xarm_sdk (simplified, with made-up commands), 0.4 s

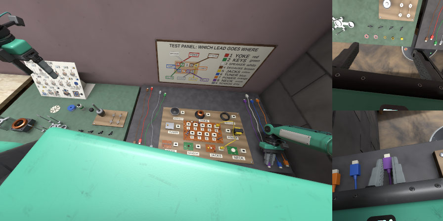R 338 -585 16, -78 -9 -62, -12 99 0, 17. L 378 582 467, 0 0 -100, 0 -100 0, 110. Base. Camera 122 15 763, 52 11 -85, 20 -98 0
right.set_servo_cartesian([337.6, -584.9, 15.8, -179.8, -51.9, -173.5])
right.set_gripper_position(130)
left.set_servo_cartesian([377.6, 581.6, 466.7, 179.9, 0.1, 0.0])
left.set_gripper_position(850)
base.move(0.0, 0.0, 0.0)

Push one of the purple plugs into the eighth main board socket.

right.set_servo_cartesian([348.0, -574.3, 62.2, -179.4, -48.3, -173.7])
right.set_gripper_position(4)
left.set_servo_cartesian([377.7, 580.8, 467.2, 179.9, 0.1, 0.0])
